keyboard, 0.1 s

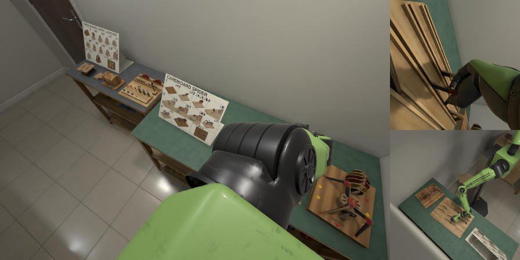R 382 775 374, 60 74 -30, 45 0 90, 20, tips 15 29 124, 24 64 125, 7 64 125, -10 40 66. Base. Head -52 58. Camera 852, 0 85 53, 100 0 0

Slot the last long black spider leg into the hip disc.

> x8
